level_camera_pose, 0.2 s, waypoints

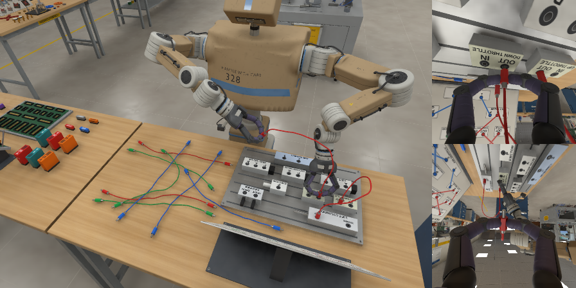R 134 588 665, 77 60 -21, 27 0 96, 7, tips 0 -12 130, 0 11 129. L 345 810 579, -4 89 -46, 100 1 -6, 8, tips 0 13 129, 0 -11 130. Base. Camera 871, -3 68 73, 100 4 0
R533647416577560479527500596007t500500500i500500500 L586703395496589454600501494008t500500500i500500500 B500500500

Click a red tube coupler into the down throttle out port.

R533647416577560479527500596000t500513493i500476478 L586704395495588452600502494000t500484490i500524483
